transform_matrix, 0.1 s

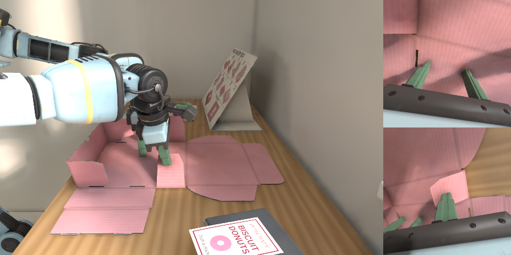R 666 -117 56, 17 23 -96, 0 -97 -23, 0. L 588 49 15, 0 0 -100, -1 -100 0, 70. Base. Camera 714 -726 368, 2 94 -35, 100 -2 0
right matrix: 0.986 -0.002 0.166 0.666 -0.040 -0.973 0.229 -0.117 0.161 -0.232 -0.959 0.056; gripper: 0.000
left matrix: 1.000 -0.012 0.005 0.588 -0.012 -1.000 -0.001 0.049 0.005 0.001 -1.000 0.015; gripper: 0.070
base: 0.000 0.000 0.000

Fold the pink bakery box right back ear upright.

right matrix: 0.984 -0.005 0.178 0.666 -0.044 -0.975 0.216 -0.100 0.173 -0.221 -0.960 0.031
left matrix: 1.000 -0.012 0.003 0.588 -0.012 -1.000 -0.005 0.050 0.003 0.005 -1.000 0.007
